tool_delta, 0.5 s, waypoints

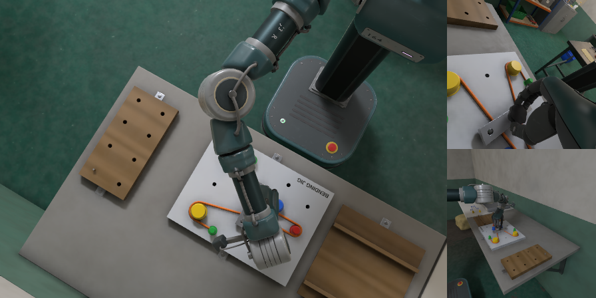R 68 1114 67, 0 100 0, -7 0 100, 27, tips 15 25 124, 24 67 125, 6 67 125, -9 40 62, -21 40 56. Base. Camera 1184, 0 98 18, 100 0 0

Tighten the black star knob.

R502500500500501623485t504529490i498485495m500488495r500501496l500501497
